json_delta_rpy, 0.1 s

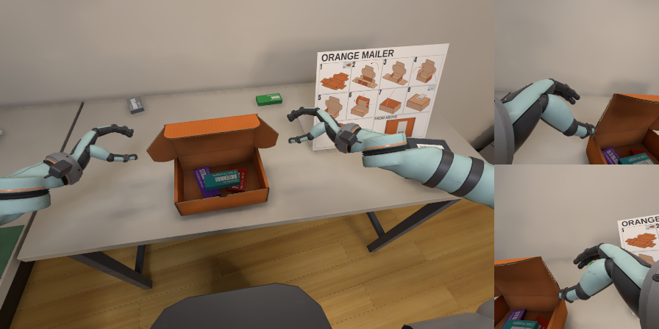R 491 -186 199, 27 82 -50, 96 -19 21, 54, tips 12 6 105, 18 73 105, 4 72 106. L 490 198 199, 28 -82 -50, -96 -20 -21, 54, tips 13 -6 105, 18 -73 106, 4 -72 105. Base. Head -8 49. Camera 111 -12 585, 59 -10 -80, -15 -99 1

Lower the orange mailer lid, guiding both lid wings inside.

{"right": {"position": {"x": 2.8, "y": -2.2, "z": 2.0}, "rotation": {"roll": -2.6, "pitch": 0.3, "yaw": 2.8}}, "left": {"position": {"x": 2.8, "y": 3.0, "z": 2.5}, "rotation": {"roll": 2.3, "pitch": 0.4, "yaw": -3.3}}}
